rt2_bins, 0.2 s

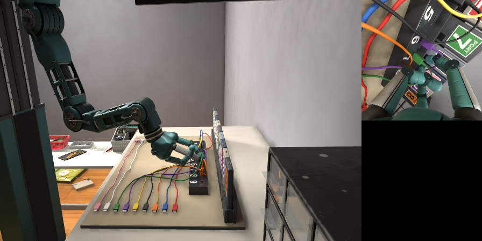R 610 -47 67, 87 16 -47, 46 8 88, 27, tips 0 30 106, 16 9 153, -16 9 153. Base. Camera 759 -858 436, -23 93 -27, 97 24 -3

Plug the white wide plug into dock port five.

0 111 125 134 130 128 126 208 128 128 127 128 128 128 128 128 128 128 128 128
